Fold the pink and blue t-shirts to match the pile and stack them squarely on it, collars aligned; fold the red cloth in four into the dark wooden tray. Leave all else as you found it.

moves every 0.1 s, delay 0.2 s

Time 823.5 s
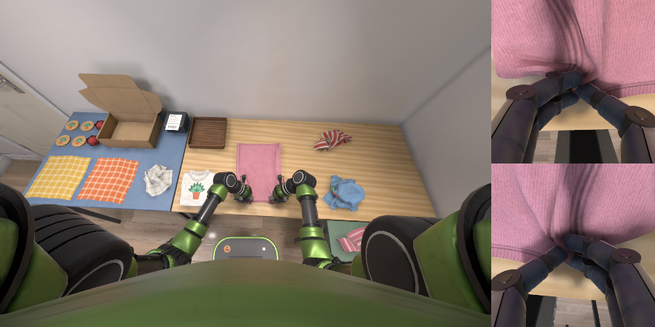C563 R541731316500600500598500518000t500487645i512499644m488499646e554654236 L496731317500600500599500483000t500511644i512501644m488500645e443655243 E500563

R496477504 L504477503
R495473505501500500500 L504473504
R496472506502500500500 L504472505502500500500
R496472507504500500500 L503472506504500500500
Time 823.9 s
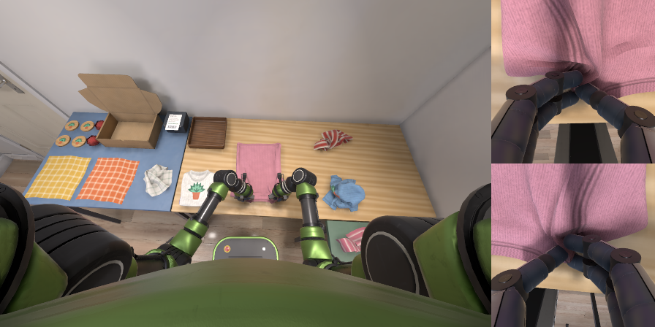C563 R540726317500600500598500518000t500487645i512499644m488499646e554654235 L496726317500600500599500483000t500511643i512501644m488500645e443655243 E500563

R497473508505500500500 L503473507505500501500
R497473509506500500500 L502473508505500501500
R498473510506500500500 L503473510505500500500
R498473511506500500500 L502474511506500500500
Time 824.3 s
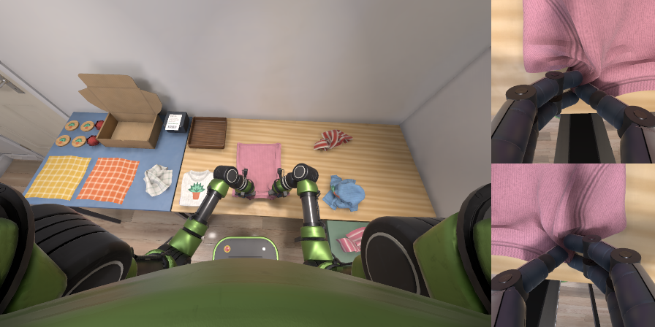C563 R539717320500600504598499518000t500487645i512499644m488499646e554654235 L497718319500600504599501483000t500510643i512501644m488500645e443655243 E500563

R498474513505500500500 L502474512506500500500
R498474514505500500500 L501474513506500500500
R498474514506500500500 L501474514506500500500
R499475515506500500500 L500475516506500500500
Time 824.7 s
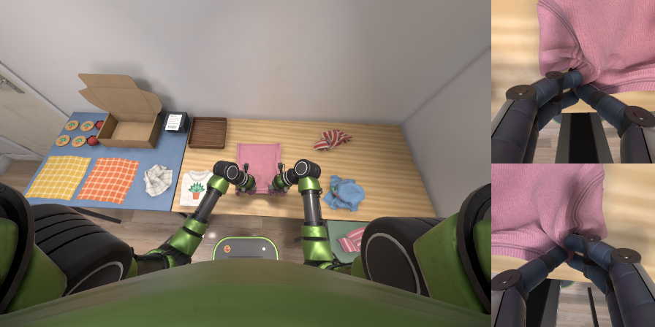C563 R538709324500599510598498518000t500487645i512499644m488499646e554654235 L498709323500599510599502483000t500510643i512501644m488500645e443655243 E500563

R499475516506500500500 L500475516506500500500
R499475517506500500500 L500475518506500500500
R500475518506500500500 L499475519506500500500
R500476519506500500500 L499476521506500500500
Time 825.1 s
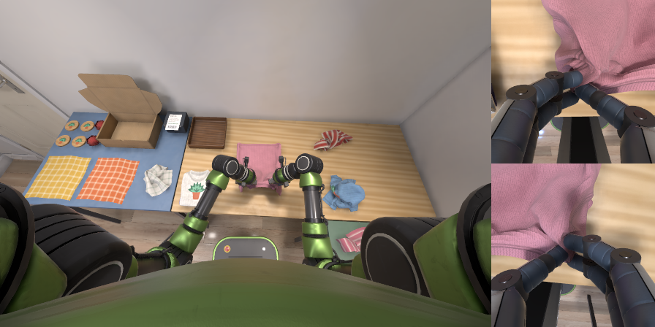C563 R538701329500599517598497518000t500487645i512499644m488499646e554654237 L498701329500599517599503483000t500510643i512501644m488500645e444655245 E500563

R501477520506500500500 L498477520506500500500
R501480518505500500500 L498480518505500500500
R501485514504500500500 L498484515504500500500
R501491508
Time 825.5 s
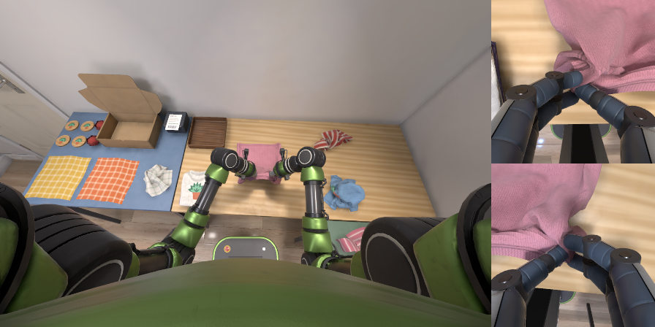C563 R538693336500597523598495517000t500488645i512499644m488499646e554655241 L498694335500597523599504483000t500510643i512501644m488500645e445655248 E500563

L499495504
R500498500
hold
hold
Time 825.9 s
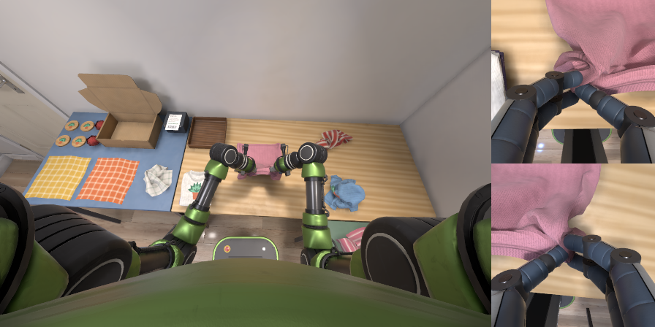C563 R538691339500597526598495517000t500488645i512499644m488499646e554655243 L498691339500597525598505483000t500510643i512501644m488500645e446655250 E500563

hold
hold
hold
R500499499
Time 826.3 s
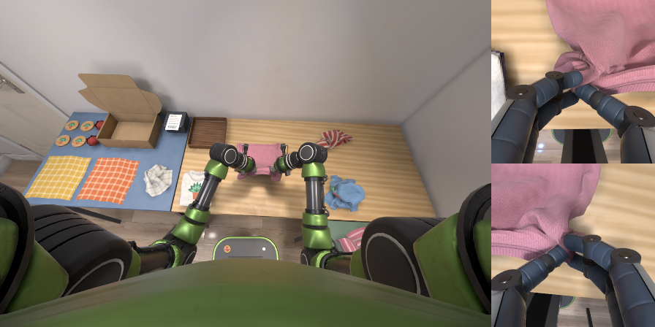C563 R538690339500597526598495517000t500487645i512499644m488499646e554655243 L498691339500597525598505483000t500510643i512501644m488500645e446655250 E500563

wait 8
R500495502501499500500 L500495502502500500500
R500489506502498499500 L500489506503501501500
R500481512504497499500 L500481512504503501500
R499475517505496498500 L500474517505504502500
R499471521506496498500 L500471520506504502500
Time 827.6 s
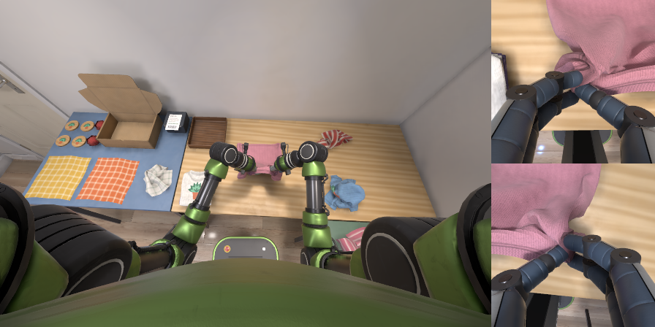C563 R538689340500596527598495518000t500487645i512499644m488499646e554655244 L498689340500596527598505483000t500510643i512501644m488500645e446655251 E500563

R499469522506496498500 L500469522506504502500
R500469522507496498500 L499469522506504502500
R500469522507495498500 L499469523507505502500
R500469522507495498500 L499470522507505502500
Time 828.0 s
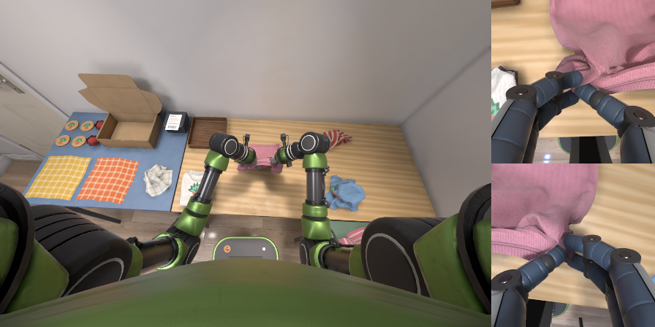C563 R538680347501594533597491522000t500488645i512499644m488499646e554655250 L498680347499594533597508479000t500510643i512501644m488500645e448654256 E500563

R499470523506495498500 L500470522507505502500
R499470523506495498500 L500470523506504502500
R499471524506495498500 L500470524506504502500
R500471524507495498500 L500471524506504502500
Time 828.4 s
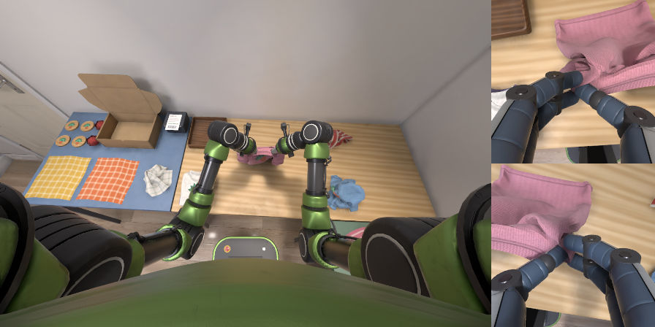C563 R538670355501592540596487527000t500488645i512499644m488499646e554654258 L498670354499592540596512474000t500510643i512501644m488500645e451653263 E500563

R500471524507496499500 L499471524507504502500
R500471524507496499500 L499471524507504502500
R500471524506496498500 L499471524507505502500
R499472524507495497500 L500472525507505503500
